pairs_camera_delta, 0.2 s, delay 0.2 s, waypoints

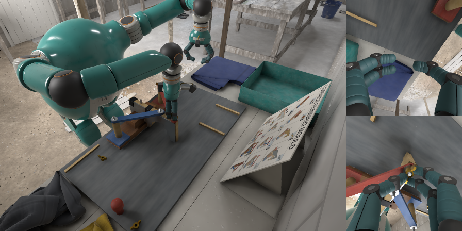R -3 -8 809, 1 74 67, -5 67 -74, 1, tips 0 -2 140, 12 23 145, -12 9 145. L 113 -243 980, 1 74 67, -96 -18 21, 28, tips 0 24 129, 12 -22 131, -12 -22 131. Base. Camera 686, -2 -74 -67

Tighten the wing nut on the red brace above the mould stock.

R: position x=+0 y=-3 z=+1 rotation rx=+0.5 ry=+12.9 rz=+11.4 grip=-1 thumb thumb_x=+0 thumb_y=+18 thumb_z=-12 index index_x=+0 index_y=-24 index_z=-9 middle middle_x=+0 middle_y=-21 middle_z=-11 | L: position x=+0 y=+0 z=+0 grip=+1 thumb thumb_x=+0 thumb_y=-1 thumb_z=+0 index index_x=+0 index_y=+0 index_z=-1 middle middle_x=+0 middle_y=+1 middle_z=-1 | base forward=+0 left=+0 turn_left=+0.0
